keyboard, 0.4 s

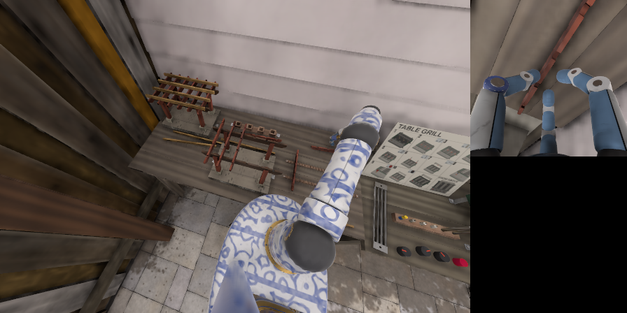R 578 766 498, 0 100 0, 21 0 98, 27, tips 0 -22 147, 18 11 146, -19 11 146. Base. Camera 824, 0 87 49, 100 0 0

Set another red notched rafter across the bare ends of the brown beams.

> f29 z3
